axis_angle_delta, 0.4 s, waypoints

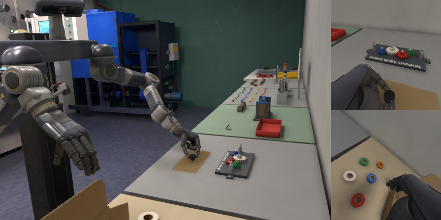R 402 -376 221, 0 0 -100, 100 0 0, 96, tips 15 -12 123, 21 106 124, 4 106 125, -13 107 122, -28 104 102. L 506 211 26, 32 -47 -82, -83 -56 0, 12, tips 15 -25 124, 16 -60 126, 6 -44 69, -10 -40 61, -21 -39 55. Base. Camera 871 -863 493, -40 89 -23, 91 40 -5

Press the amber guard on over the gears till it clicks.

right position: 0.0 0.0 0.0; rotation: -0.24 -0.97 0.01 0.1
left position: 1.5 0.2 1.9; rotation: 0.01 -1.00 0.07 0.1; gripper: 0.0; thumb: 0.2 -1.8 -0.5; index: 0.3 1.7 -0.6; middle: 0.0 0.0 -0.3; ring: 0.0 0.0 -0.3; little: 0.0 -0.1 -0.2
base: 0.0 0.0 0.0
